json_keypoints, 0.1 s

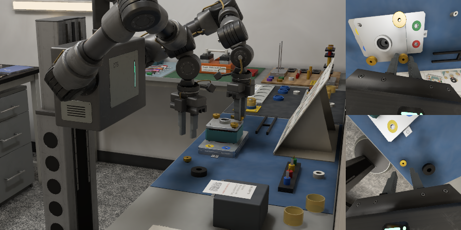R 418 -134 98, -1 0 -100, 92 -39 -1, 35. L 523 102 101, 0 0 -100, 28 96 0, 25. Base. Camera 908 -1486 566, -36 89 -28, 93 37 0
{"right": {"points": [418.3, -134.5, 217.6, 392.4, -123.9, 97.8, 442.7, -145.0, 97.5]}, "left": {"points": [522.8, 101.4, 220.6, 529.3, 123.2, 100.7, 516.5, 80.1, 100.6]}, "base": [0.0, 0.0, 0.000]}

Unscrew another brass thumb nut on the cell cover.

{"right": {"points": [418.1, -134.7, 217.8, 392.0, -123.9, 98.0, 442.4, -145.1, 97.6]}, "left": {"points": [523.0, 101.4, 221.4, 531.2, 127.8, 101.5, 514.9, 75.4, 101.4]}}
